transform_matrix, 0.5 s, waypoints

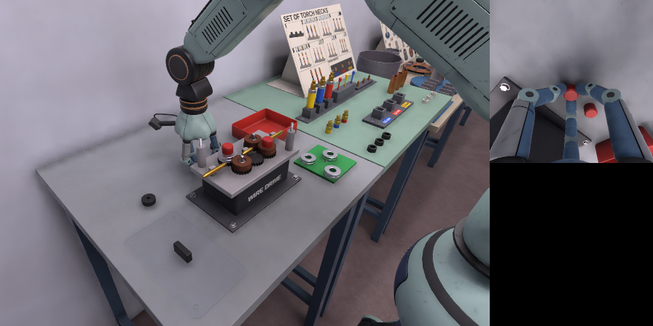R 563 110 18, 0 0 -100, 32 -95 0, 18, tips 0 -17 146, 14 8 146, -15 9 146. Base. Camera 68 484 467, 54 -60 -59, -73 -68 3
matrix: 0.947 0.323 0.001 0.563 0.323 -0.947 0.002 0.110 0.002 -0.002 -1.000 0.018; gripper: 0.018; thumb: 0.000 -0.017 0.146; index: 0.014 0.008 0.146; middle: -0.015 0.009 0.146
base: 0.000 0.000 0.000

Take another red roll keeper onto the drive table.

matrix: 0.943 0.333 0.007 0.562 0.333 -0.943 0.004 0.110 0.008 -0.002 -1.000 0.018; gripper: 0.037; thumb: 0.000 -0.026 0.146; index: 0.023 0.013 0.146; middle: -0.023 0.013 0.146
